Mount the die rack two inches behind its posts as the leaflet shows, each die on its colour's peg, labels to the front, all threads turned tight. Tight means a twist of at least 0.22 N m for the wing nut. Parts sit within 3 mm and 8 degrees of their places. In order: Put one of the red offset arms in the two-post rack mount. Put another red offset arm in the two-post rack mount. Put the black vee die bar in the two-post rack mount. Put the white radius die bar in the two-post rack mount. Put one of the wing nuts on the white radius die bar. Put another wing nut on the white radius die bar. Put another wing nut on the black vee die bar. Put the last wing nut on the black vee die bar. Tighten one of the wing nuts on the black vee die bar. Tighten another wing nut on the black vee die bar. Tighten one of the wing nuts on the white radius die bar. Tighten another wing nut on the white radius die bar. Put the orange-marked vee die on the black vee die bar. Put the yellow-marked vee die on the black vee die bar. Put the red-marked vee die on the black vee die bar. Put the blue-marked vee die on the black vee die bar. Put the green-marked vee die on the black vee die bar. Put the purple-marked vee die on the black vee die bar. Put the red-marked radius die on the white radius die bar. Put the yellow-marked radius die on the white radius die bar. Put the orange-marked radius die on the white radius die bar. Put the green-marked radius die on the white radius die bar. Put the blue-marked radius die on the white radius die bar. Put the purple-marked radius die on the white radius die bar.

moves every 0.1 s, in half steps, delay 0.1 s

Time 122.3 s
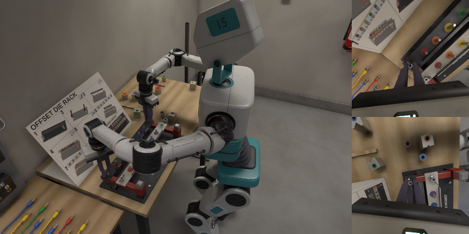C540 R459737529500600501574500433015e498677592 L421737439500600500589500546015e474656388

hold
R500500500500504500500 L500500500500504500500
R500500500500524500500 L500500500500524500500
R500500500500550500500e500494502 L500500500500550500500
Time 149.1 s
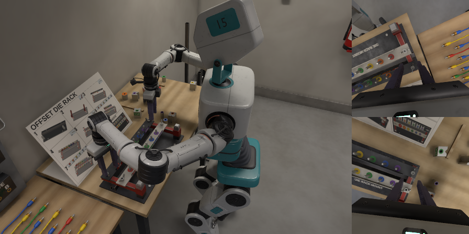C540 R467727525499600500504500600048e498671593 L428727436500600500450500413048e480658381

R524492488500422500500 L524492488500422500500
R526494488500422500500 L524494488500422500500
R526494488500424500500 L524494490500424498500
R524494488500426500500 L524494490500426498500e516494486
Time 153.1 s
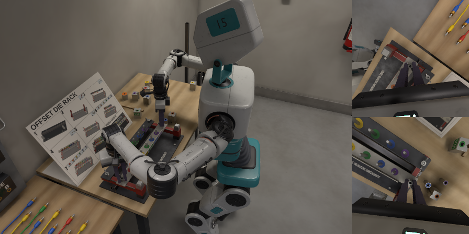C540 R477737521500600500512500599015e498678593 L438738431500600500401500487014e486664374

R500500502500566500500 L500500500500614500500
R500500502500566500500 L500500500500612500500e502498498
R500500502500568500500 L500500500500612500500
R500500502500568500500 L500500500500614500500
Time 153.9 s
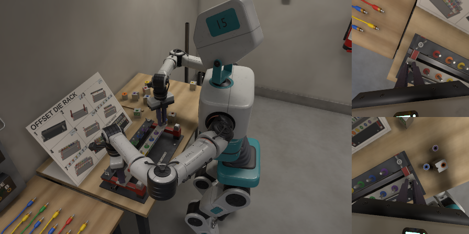C540 R477737521500600500591500540015e498678593 L438738431500600500505500600014e486665373

R500500502500552500500 L500500500500590500500
R500500502500538500500 L500498500500564500500e502496498
R500500502500520500500 L500498500500534500500
hold
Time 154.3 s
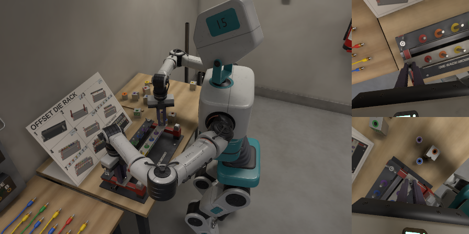C540 R477738521500600500600500506015e498678593 L438738431500600500561500579014e486665373

L500498500500502500500
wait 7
R502500502500500500533 L500496500500500500533
hold
hold
hold
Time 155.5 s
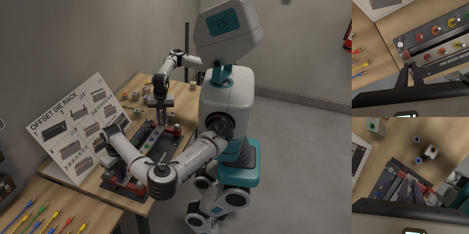C540 R477738521499600500600501505015e498678593 L438738431500600500563500578014e486665373

hold
hold
hold
L500502500
R500500500500486500500 L500502500500486500500
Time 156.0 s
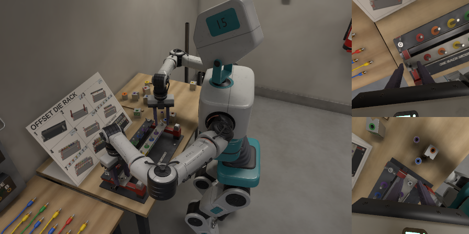C540 R477738521500600500600500505048e498678593 L438737431500600500563500578047e486665373

R500500500502462500500 L500500500500462500500
R498500500502434500500 L500500500500434500500
R498500500500406500500 L500500500500408500500
R500500500500392500500 L500500500500392500500e500494502
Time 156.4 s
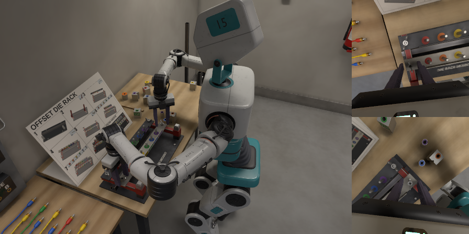C540 R477738521499600501591500542048e498678593 L438737431500600500529500596047e486665373

R502500500500386500500 L500500500500386500500
R500500500500384500500 L500500500500384500500
R500500500500386500500 L500500500500384500500e500498500
R500500500500386500500 L500500500500386500500
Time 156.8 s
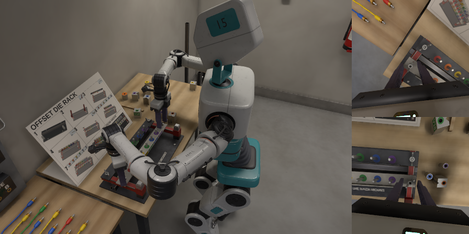C540 R477738521500600500526500597048e498679593 L438737431500600500445500583047e486664373

R500500500500384500500 L500500500500386500500e502496498
R500500500500386500500 L500500500500386500500
R500500500500386500500 L500498500500386500500e502496498
R500500500500384500500 L500500500500384500500
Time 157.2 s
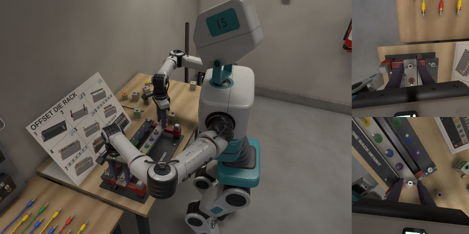C540 R477738521500600500442500581048e498679593 L438737431500600500401500511047e486664374

R500500500500384500500 L500500500500384502500e502492500
R500500500500386500500 L500500500500386502500
R500500500500386500500 L500500500500386500500
R500500500500386500500 L500500500500386500500
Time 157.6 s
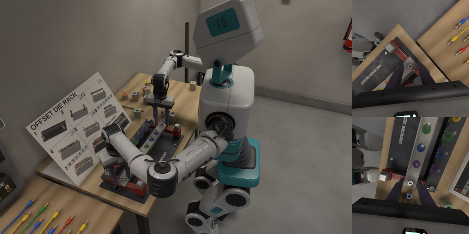C540 R477738521500600500400500506048e498680593 L438737431500600500429500430047e486663374

R500500500500386500500 L500500500500386500500e502496498
R500500500500384500500 L502500500500384500500
R500500500500384500500 L500500502500384500500e500492502
R500500500500386500500 L500500500500386500500
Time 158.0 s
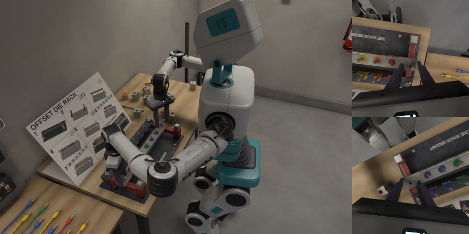C540 R477738521500600500425500434048e498680593 L438737431500600500499500400047e486662374

R500500500500386500500 L500500500500386500500
R500500500502386500500 L500500500500386500500e502492500
R500500500502386500500 L500500500500384500500
R500500500500384500500 L500500500500384500500
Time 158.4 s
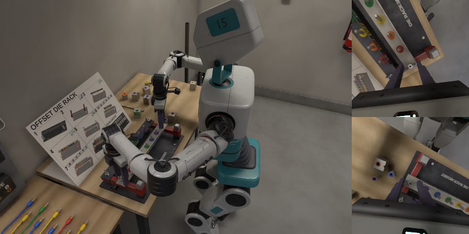C540 R477738521500600500503500400048e498680593 L438737431500600500577500436047e486661374

R500500500500384500500 L500500500500386500500
R500500500500398500500 L500500500500400500500
R500500500500422500500 L500500500500422500500e500492502
R500500500500452500460 L500500500500450500460
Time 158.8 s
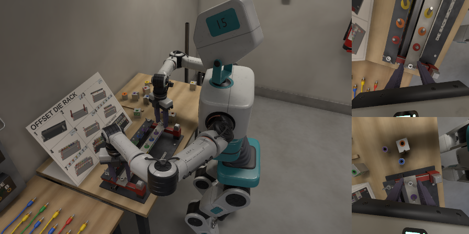C540 R477738521500600500581500442048e498680593 L438737431500600500598500522047e487660374

R500500500502480500460 L500500500500480500460
R500500500502496500460 L500500500500496500460
hold
R500500500500500500465 L500500500
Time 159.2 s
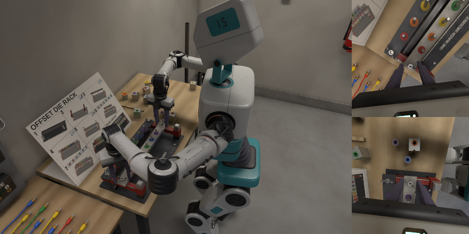C540 R477738521500600501589501455024e498680592 L438737431500600500593500537037e486660374

L500500498500500498490
L500500498500500498492
L500500498498500500493
R500500500500514500500 L500500498498514500493
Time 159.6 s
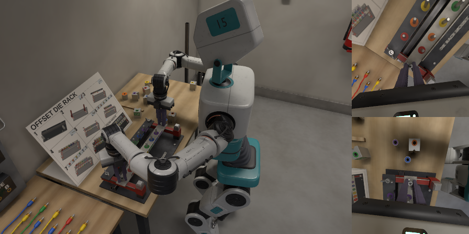C540 R477738521500600501589500455015e498680592 L438737431500600501593500537015e486660374

R500500500500538500500 L500500500500538500500
R500500500500566500500 L500500500500566500500
R500500500500592500500e501492504 L500500500500594500500
R500500500500608502500 L500500500500610500500e500502500
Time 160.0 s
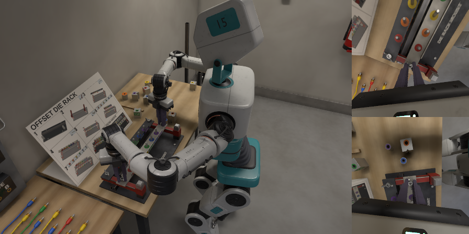C540 R477738521500600501566500425015e498679592 L438737431500600500600500499015e486661374

R500500500500614500500 L500500500500614500500
R500500502500616500500 L500500500500614500500
R500500502500616500500 L500500500500614500500e500502500
R500500502500616500500 L500500500500616500500
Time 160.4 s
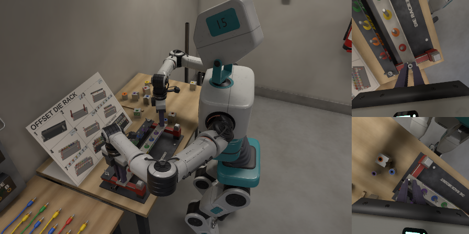C540 R477738521501600501496501400015e498679592 L438737431500600500572500430015e486662374

R500500502500616500500 L500500500500616500500
R500500502500614500500 L500500500500614500500e500500500
R500500502500614500500 L500500500500614500500
R500500502500616500500 L500500500500616500500
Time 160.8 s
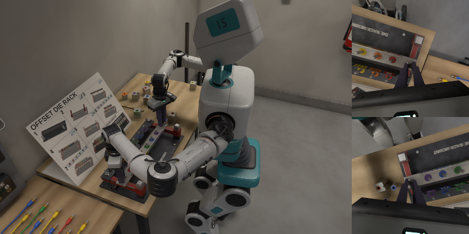C540 R477738521501600500414500449015e498679593 L438737431500600500481500402015e486662374

R500500502500616500500 L500500500500616500500
R502500502500616500500 L500500500500614500500e500500500
R502500502500616500500 L500500498500614500500
R502500502500614500500 L500500498500616500500
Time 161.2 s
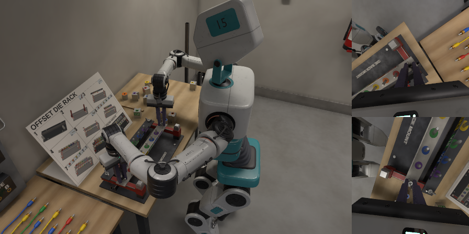C540 R477738521500600499406500535015e498679593 L438737431500600500412500453015e486663373

R502500502500614500500 L500500498500616500500
R502500502500616500500 L500500498500614500500e500500500
R502500502500616500500 L500500498500614500500
R502500502500614500500 L500500500500616500500
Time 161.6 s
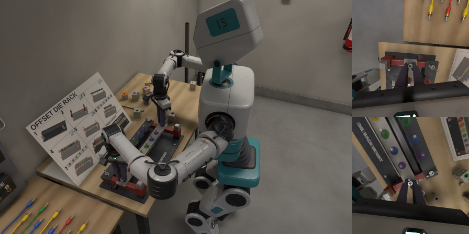C540 R477738521499600499468500595015e498679593 L438738431500600500408500539015e486664373

R502500502500614500500 L500500500500616500500
R502500500500616500500e500494502 L500500500500614500500e500498500
R502500500498616500500 L500500500500614500500
R502500500498614500500 L498500500500616500500
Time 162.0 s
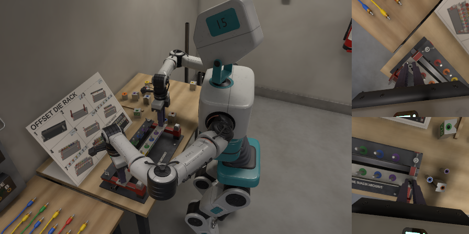C540 R477738521499600500544500590015e498679593 L438738431500600500461500592015e486665373

R502500500500614500500 L498500500500616500500
R502500500500602500500 L498500500500602500500e500500500
R502500500498578500500 L500500500500578500500
R502500500500550500500 L500500500500548500500
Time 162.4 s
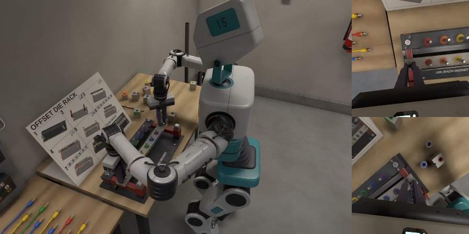C540 R477738521499600501598501520015e498679593 L438738431500600500550500587015e486665373

L500500500500520500500
R500500500500504500500
hold
hold
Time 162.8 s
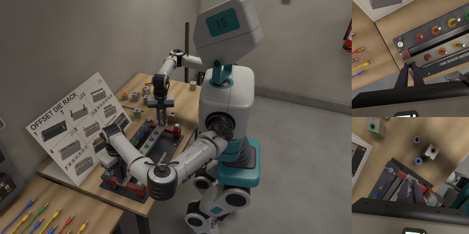C540 R477738521499600501600501505015e498679593 L438738431500600500562500578015e486666373

hold
hold
L500502500
hold
hold
R500500500500500500533 L500502500500500500533
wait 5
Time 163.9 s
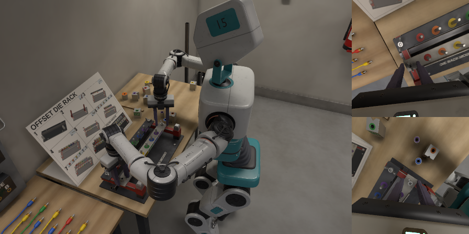C540 R477738521499600501600501505048e498679593 L438738431500600500562500578048e486666373

R500500500500486500500 L500500500500488500500
R500500500500464500500 L500500500500464500500
R500500500500434500500 L500500500500434500500e502496498
R500500500500406500500 L500500500500406500500
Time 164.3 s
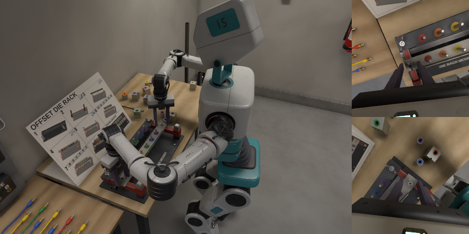C540 R477738521499600500597501525048e498679593 L438738431500600500546500589048e486665373

R500500500500392500500 L500500502500392500500
R500500500500386500500 L500500500500386500500e502496498
R500500500500384500500 L498500500500384500500
R500500500500386500500 L500500500500384500500
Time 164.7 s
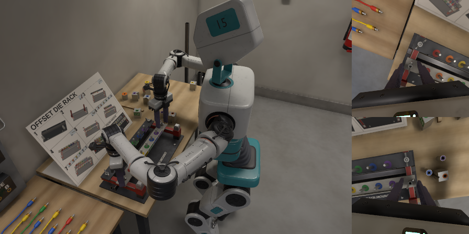C540 R477738521500600500547500589048e498679593 L438738431500600500465500594048e486665373

R500500500500386500500 L500500500500386500500e500494502
R500500500500384500500 L500500500500386500500
R500500500500384500500 L500498500500386502500
R500500500500386500500 L500500500500386500500e502496498
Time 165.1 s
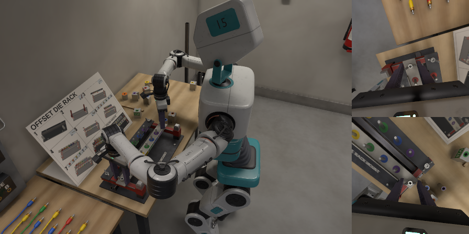C540 R477738521500600500461500592048e498680593 L438738431500600500405500532048e486664373

R500500500500386500500 L500500500500384500500
R500500500500386500500 L500500500500384500500
R500500500500386500500 L500500500500386500500e500494502
R500500500500384500500 L500500500500386500500
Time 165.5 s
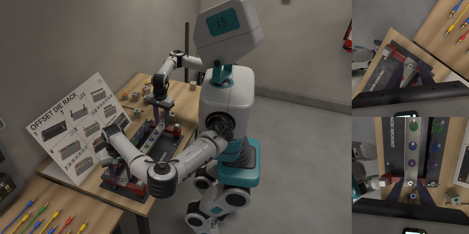C540 R477738521500600500408500539048e498680593 L438738431500600500410500456048e486664374

R500500500500384500500 L500500500500386500500
R500500500500386500500 L500500500500384500500
R500500500500386500500 L500500500500384500500e502492500
R500500500500384500500e500494500 L500500500500386500500
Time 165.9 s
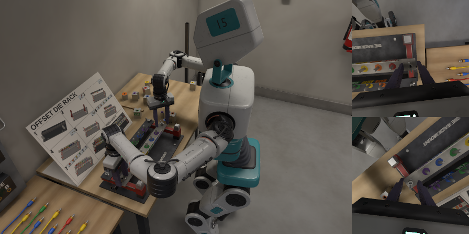C540 R477738521500600500418500443048e498680593 L438738431500600500488500401048e486662374

R500500500500384500500 L500500500500386500500
R500500500500386500500 L500500500500386500500
R500500500500386500500 L500500500498386500500
R500500500500386500500 L500500500498384500500
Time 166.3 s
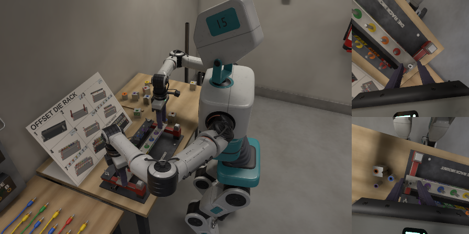C540 R477738521500600500492500400048e498680593 L438738431500600500569500428048e486662374

R500500500502386500500 L500500500500384500500e502494500
R500500500502386500500 L500500500500386500500
R500500500500398500500 L500500500500400500500
R500500500500422500500 L500500500500422500500
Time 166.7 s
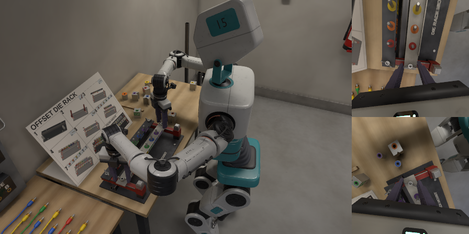C540 R477738521500600501571501429048e498680592 L438738431500600500600500506048e486661374

R500500500500450500460 L500500500500450500460e500494502
R500500500500478500460 L500500500500480500460
R500500500500496500460 L500500500500496500460
R500500500500502500467
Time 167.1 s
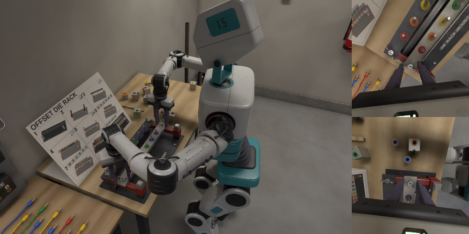C540 R477738521500600501589500455033e498680592 L438738431500600500593500536048e486660374

L500500500500500500461
L500500500
hold
hold
R500500500500512500500 L500500500500514500500
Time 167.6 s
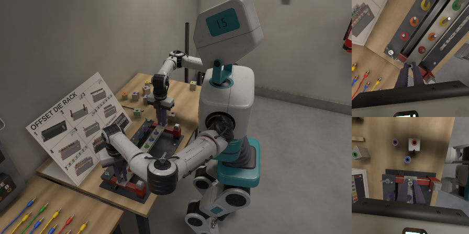C540 R477738521500600500589500454014e498680593 L438738431500600500593500537015e486660374

R500500500500536500500 L500500500500538500500
R500500500500566500500 L500500500500566500500
R500500500500594500500 L500500500500592500500
R500500500500610500500 L500500500500608500500e500500500
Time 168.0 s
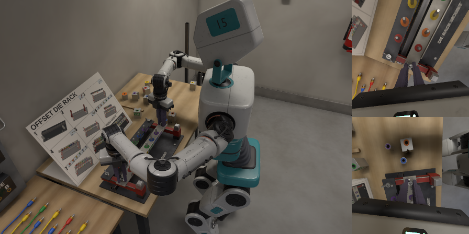C540 R477738521500600500566500425014e498680592 L438738431500600500600500499015e486662374

R500500500500614500500 L500500500500614500500
R500500500500614500500 L500500500500616500500
R500500502500616500500e502494502 L500500500500616500500e500502500
R500500502500616500500 L500500500500616500500
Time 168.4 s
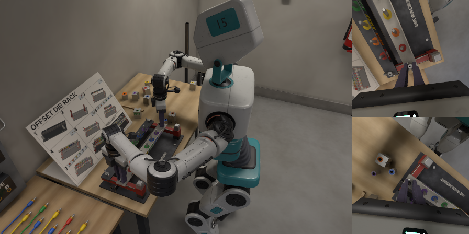C540 R477738521500600500485500401014e498680593 L438738431500600500564500423015e486662374

R500500502500614500500 L500500500500616500500
R500500502500614500500 L500500500500614500500
R500500502500616500500 L500500500500614500500e500500500
R500500502500616500500 L500500500500614500500
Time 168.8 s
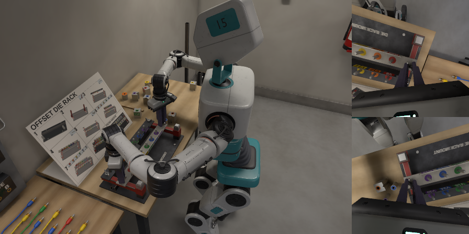C540 R477738521500600500414500449014e498680593 L438738431500600500480500402015e486663374

R500500502500616500500 L500500500500616500500
R502500502500616500500 L500500500500616500500e500502500
R502500502500614500500 L500500500500614500500
R502500502500614500500 L500500500500614500500
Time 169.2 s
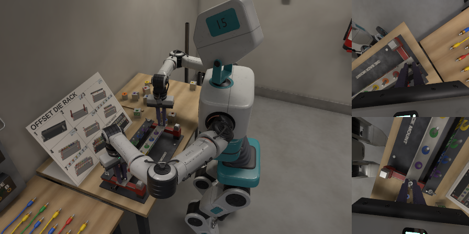C540 R477738521500600499406500535014e498680593 L438738431500600500412500453015e486664374

R502500502500616500500e502494502 L500500500500616500500e500500500
R502500502500616500500 L500500500500616500500
R502500502500614500500 L500500500500614500500
R502500502498614500500 L500500500500614500500
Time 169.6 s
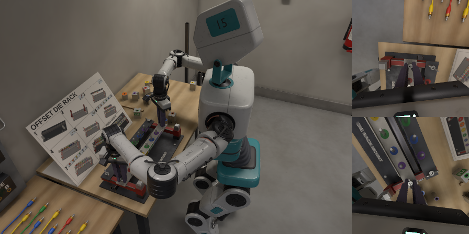C540 R477738521499600500468500595014e498679593 L438738431500600500408500539015e486664373

R502500502498616500500 L500500500500616500500e500500500
R502500500500616498500 L500500500500616500500
R502500500500614498500 L500500500500614500500
R502500500500614500500 L500500500500614500500e500500500
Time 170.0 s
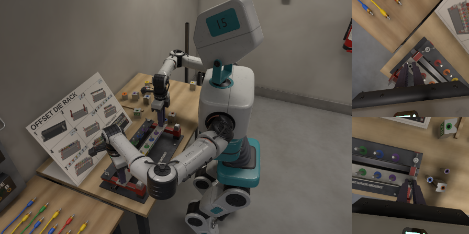C540 R477738521499600500553500585014e498679593 L438738431500600500472500596015e486665373

R502500500500614500500 L500500500500616500500
R502500500500602500500 L500500500500602500500
R502500500500578500500 L500500500500578500500
R502500500500550500500 L500500500500550500500
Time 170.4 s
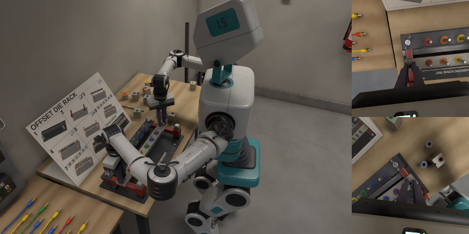C540 R477738521500600501596500527014e498679593 L438738431500600500543500590015e486666373

L500500500500522500500
R500500500500504500500
hold
hold
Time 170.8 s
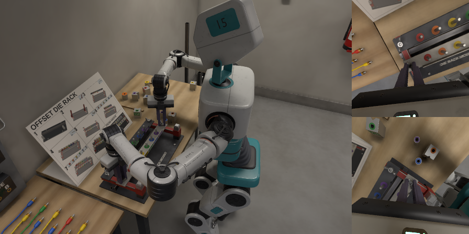C540 R477738521500600501600500505014e498679593 L438738431500600500563500578015e486666373

R500500500500500500534 L500500500500500500533
hold
hold
hold
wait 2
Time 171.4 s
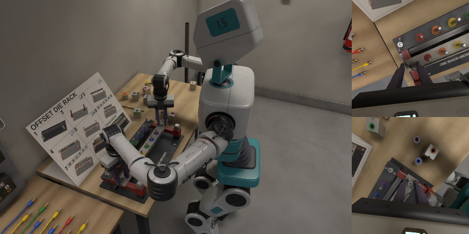C540 R477738521500600501600500505046e498679593 L438738431500600500563500578048e486666373

hold
hold
R500500500500486500500 L500500500500486500500
R500500500500464500500 L500500500500462500500e500492502
R500500500500434500500 L500500500500434500500
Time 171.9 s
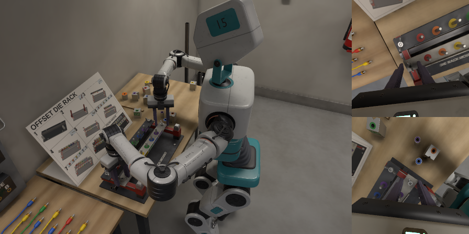C540 R477738521500600501600500509048e498679593 L438738431500600500559500581048e486666373

R500500500500406500500 L500500500500406500500
R500500500500390500500 L500500500500390500500
R500500500500386500500e503494505 L500500500500386500500e500494502
R500500500500386500500 L500500500500386500500
